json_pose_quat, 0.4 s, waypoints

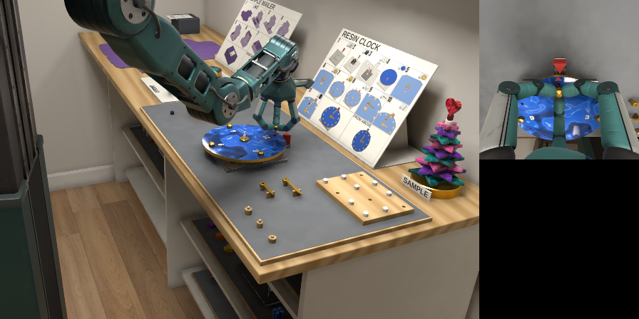R 467 425 908, 0 0 -100, -28 -96 0, 11, tips 0 -14 135, 12 7 136, -11 7 136. Base. Camera 117 -837 1467, 18 88 -45, 98 -18 4
{"arm": {"position": [0.467, 0.425, 0.908], "rotation": [0.001, -0.990, 0.139, 0.001], "gripper": 0.011, "thumb": [0.000, -0.014, 0.135], "index": [0.012, 0.007, 0.136], "middle": [-0.011, 0.007, 0.136]}, "base": [0.000, 0.000, 0.000]}

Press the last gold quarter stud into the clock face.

{"arm": {"position": [0.466, 0.424, 0.899], "rotation": [0.002, -0.990, 0.140, 0.001], "gripper": 0.000, "thumb": [0.000, -0.004, 0.129], "index": [-0.002, -0.001, 0.125], "middle": [0.003, -0.002, 0.124]}}
